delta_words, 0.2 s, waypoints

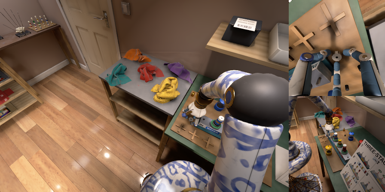R 278 658 354, 0 100 0, 4 0 100, 38, tips 0 -26 146, 23 14 147, -23 14 147. Base. Camera 683, 0 78 63, 100 0 0

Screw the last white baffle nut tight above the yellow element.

R down 1 near 1 cw 1 close 14t500507500i493496500m507496500 B500500500
